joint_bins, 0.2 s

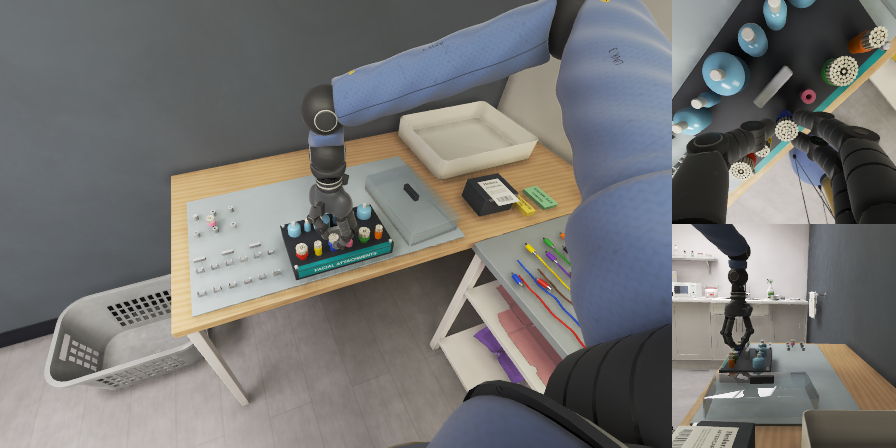R joints 102 43 -117 117 -71 -1 -55, 657 -242 105, -1 -3 -100, -80 -60 3, 17, tips 0 -20 176, 15 20 178, -15 19 178. Torso joints 699. Camera 131 -37 755, 63 -26 -73, -38 -93 0

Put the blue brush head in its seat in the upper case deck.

127 128 128 127 129 127 127 5 128 128 128 128 128 128 128 128 128 128
